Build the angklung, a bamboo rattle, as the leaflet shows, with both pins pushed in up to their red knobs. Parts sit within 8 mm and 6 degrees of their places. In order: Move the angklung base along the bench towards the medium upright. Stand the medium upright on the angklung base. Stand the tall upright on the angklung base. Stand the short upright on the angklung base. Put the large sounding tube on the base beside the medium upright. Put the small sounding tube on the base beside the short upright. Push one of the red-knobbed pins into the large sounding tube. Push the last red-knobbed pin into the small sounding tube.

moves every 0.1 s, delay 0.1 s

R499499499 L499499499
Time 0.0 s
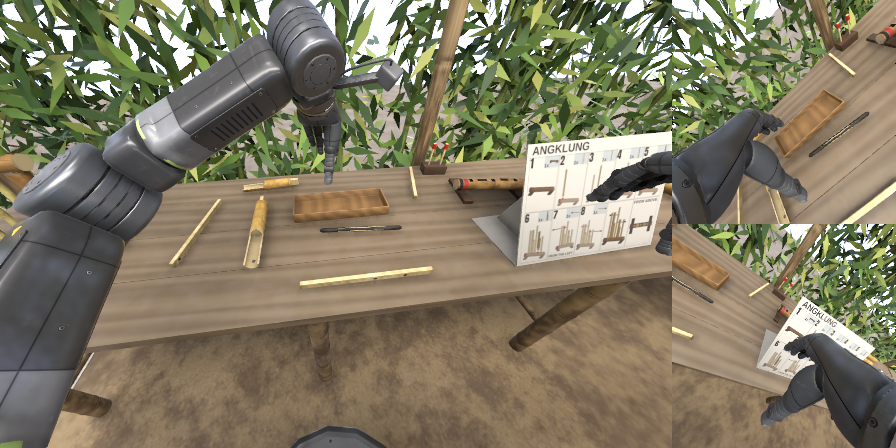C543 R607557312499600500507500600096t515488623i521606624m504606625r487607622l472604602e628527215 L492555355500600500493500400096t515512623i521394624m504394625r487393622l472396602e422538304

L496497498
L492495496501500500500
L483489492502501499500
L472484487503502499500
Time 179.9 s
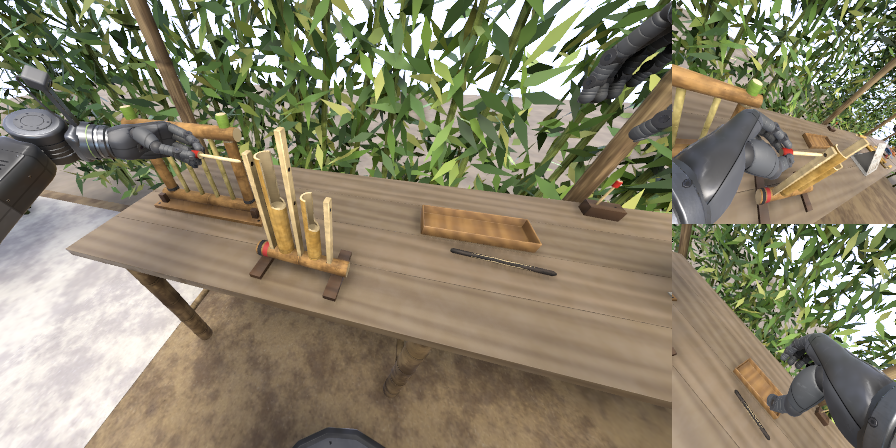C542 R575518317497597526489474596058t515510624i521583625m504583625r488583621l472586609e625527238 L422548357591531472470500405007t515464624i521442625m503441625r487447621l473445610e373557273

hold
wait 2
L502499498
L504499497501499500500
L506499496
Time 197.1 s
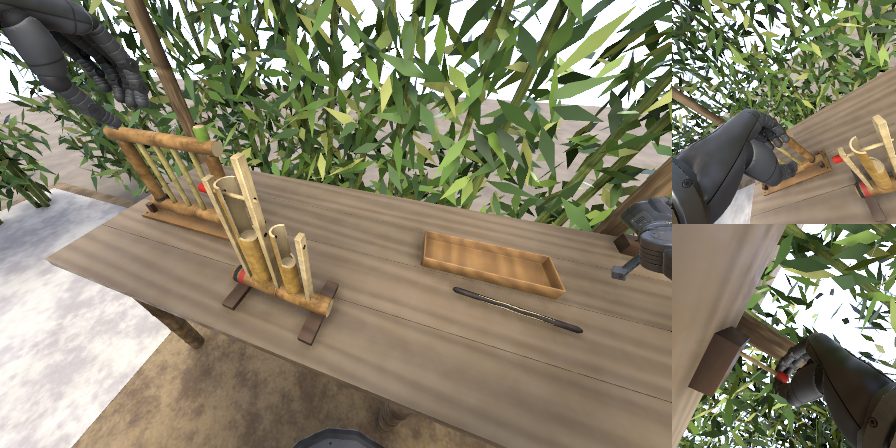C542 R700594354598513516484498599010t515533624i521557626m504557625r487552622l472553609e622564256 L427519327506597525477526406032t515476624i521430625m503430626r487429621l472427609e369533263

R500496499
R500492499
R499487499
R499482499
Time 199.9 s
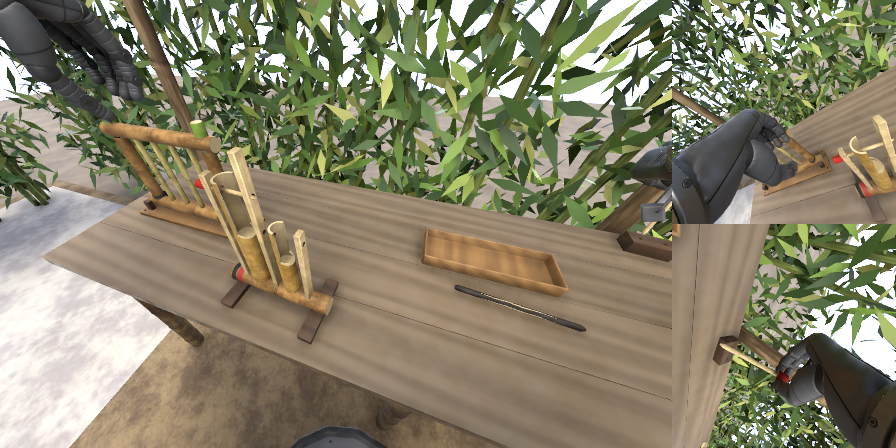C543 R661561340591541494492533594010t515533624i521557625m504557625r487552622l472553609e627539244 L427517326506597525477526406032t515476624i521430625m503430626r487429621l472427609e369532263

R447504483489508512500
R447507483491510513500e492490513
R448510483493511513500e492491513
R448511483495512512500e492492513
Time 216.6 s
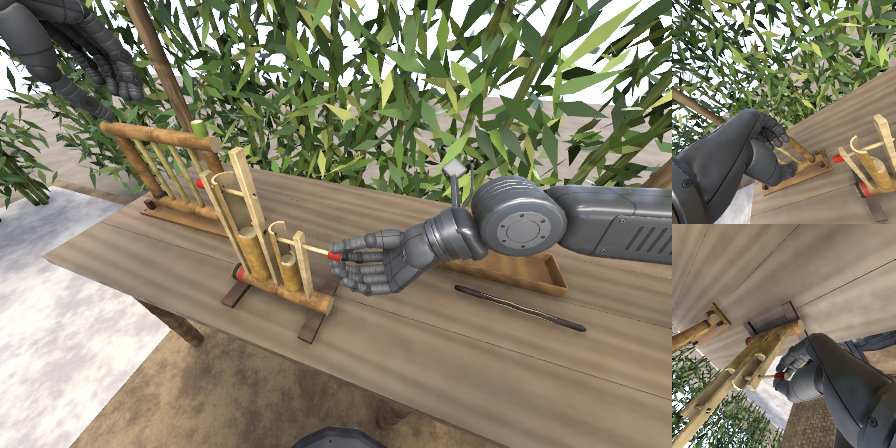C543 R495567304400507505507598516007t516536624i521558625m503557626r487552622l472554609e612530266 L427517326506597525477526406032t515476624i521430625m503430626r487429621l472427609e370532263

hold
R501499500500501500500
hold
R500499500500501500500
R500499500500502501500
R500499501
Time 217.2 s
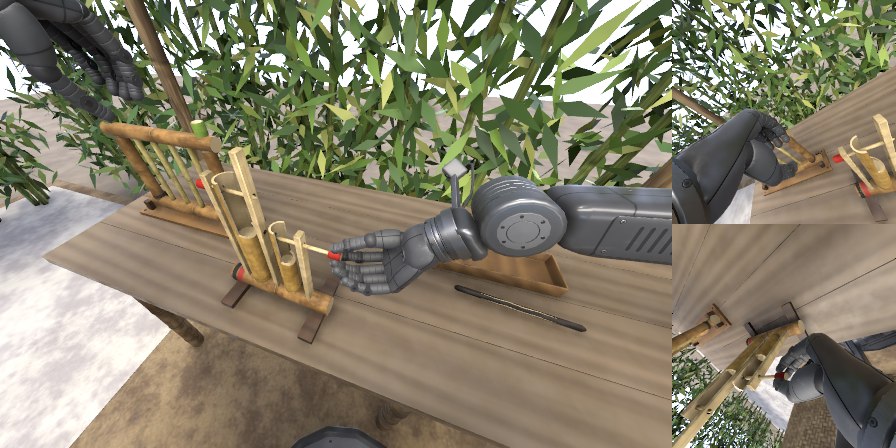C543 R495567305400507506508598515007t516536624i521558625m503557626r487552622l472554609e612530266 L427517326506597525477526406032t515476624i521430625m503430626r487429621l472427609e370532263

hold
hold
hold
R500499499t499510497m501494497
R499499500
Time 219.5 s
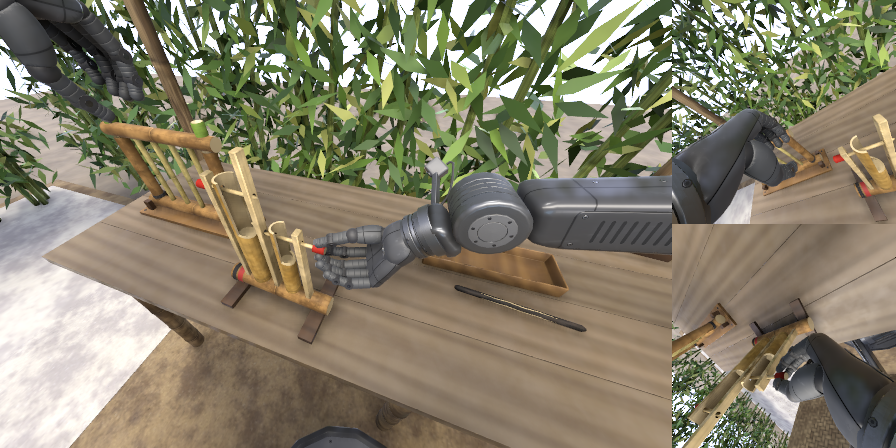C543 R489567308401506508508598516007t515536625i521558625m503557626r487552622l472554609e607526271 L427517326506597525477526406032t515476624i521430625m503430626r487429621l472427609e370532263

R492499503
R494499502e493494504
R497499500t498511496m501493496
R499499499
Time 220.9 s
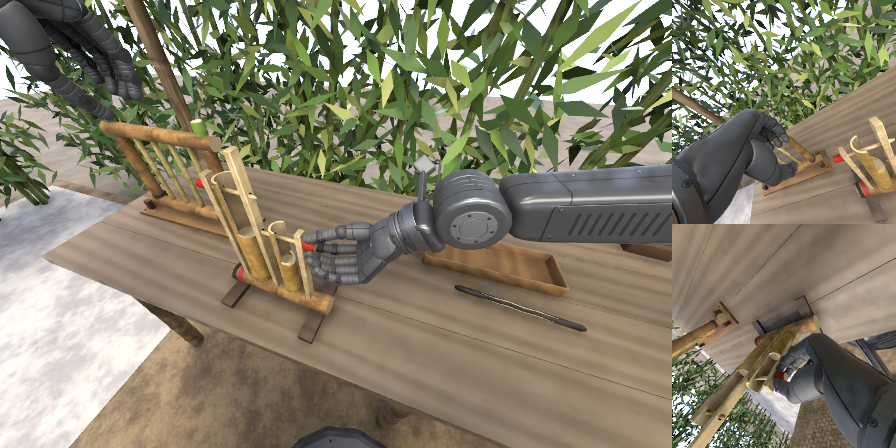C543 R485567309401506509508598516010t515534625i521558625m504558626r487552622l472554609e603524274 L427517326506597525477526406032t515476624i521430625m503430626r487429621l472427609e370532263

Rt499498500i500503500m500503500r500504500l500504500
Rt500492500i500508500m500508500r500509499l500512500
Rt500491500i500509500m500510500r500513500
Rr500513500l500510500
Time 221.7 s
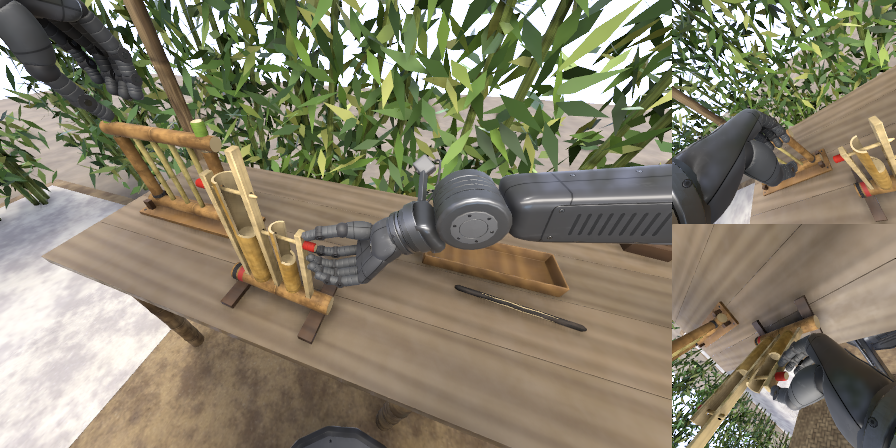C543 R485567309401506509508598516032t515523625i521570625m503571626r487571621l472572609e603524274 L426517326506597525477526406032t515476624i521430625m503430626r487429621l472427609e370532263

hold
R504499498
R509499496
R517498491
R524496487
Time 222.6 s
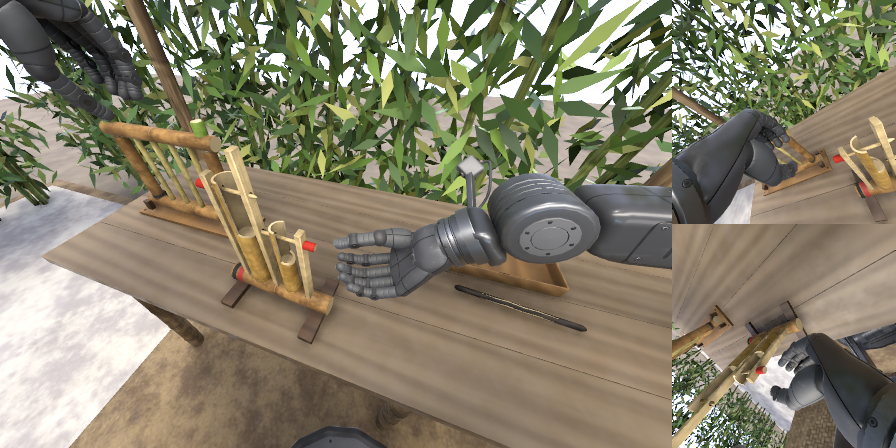C543 R499563301401506509508598516033t515523625i521570625m503571626r487571621l472572609e614528262 L426517326506597525477526406032t515476624i521430625m503430626r487429621l472427609e370532263

R518481480
R511487487
R505493493
hold
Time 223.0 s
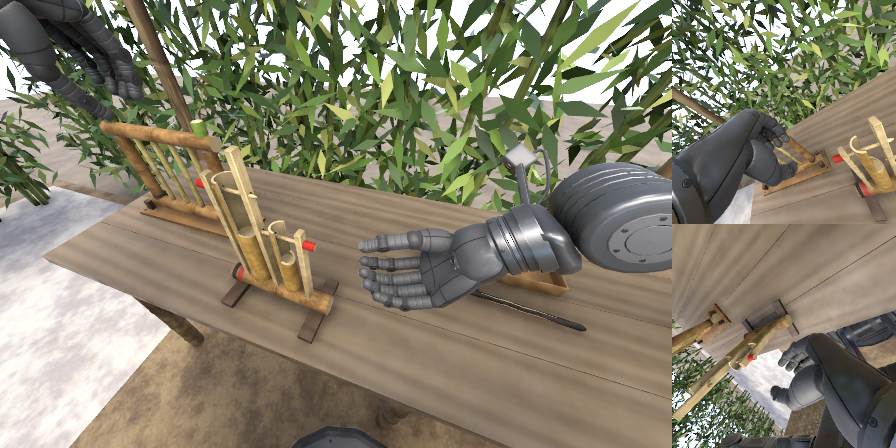C543 R506557294401506509508598516033t515523625i521570625m503571626r487571621l472572609e621530252 L426517326506597525477526406032t515476624i521430625m503430626r487429621l472427609e370532263

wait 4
R500499500
hold
hold
hold
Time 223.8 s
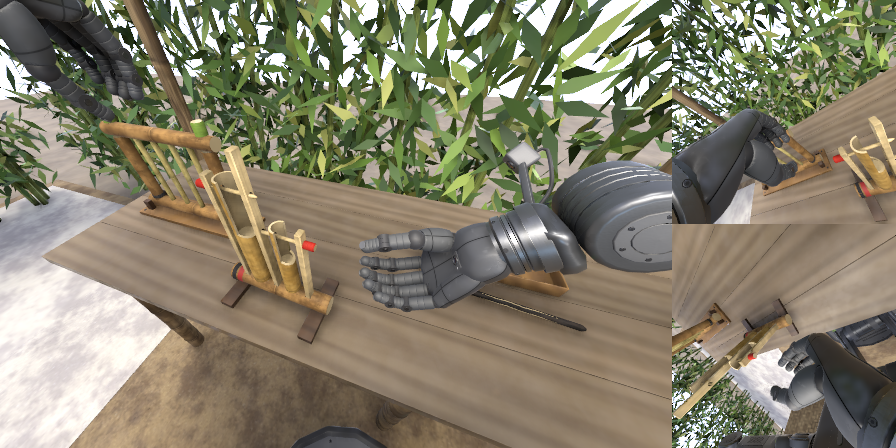C543 R506556294401506509508598516033t515523625i521570625m503571626r487571621l472572609e622530251 L427517326506597525477526406032t515476624i521430625m503430626r487429621l472427609e370532263

hold
hold
hold
hold
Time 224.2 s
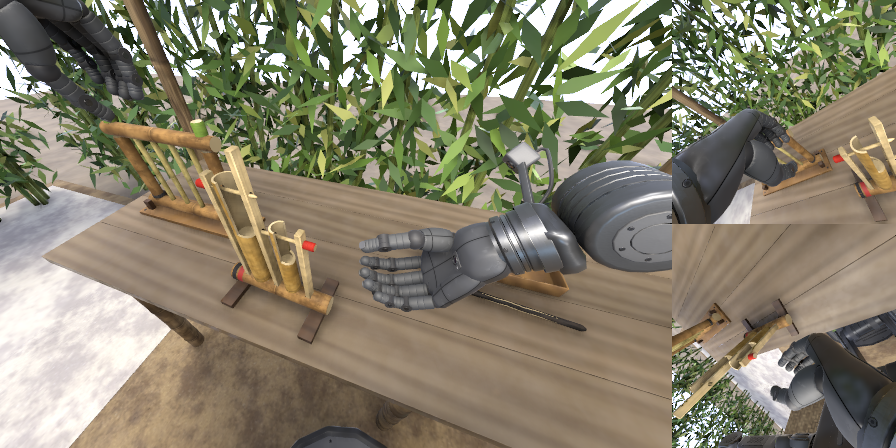C543 R506556294401506509508598516033t515523625i521570625m503571626r487571621l472572609e622530251 L427517326506597525477526406032t515476624i521430625m503430626r487429621l472427609e370532263

hold
hold
hold
hold
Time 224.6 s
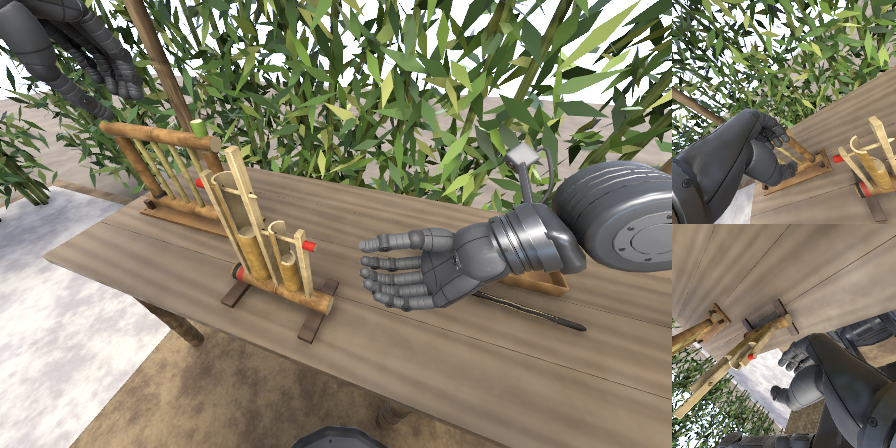C543 R506556294401506509508598516033t515523625i521570625m503571626r487571621l472572609e622530251 L427517326506597525477526406032t515476624i521430625m503430626r487429621l472427609e370532263

done
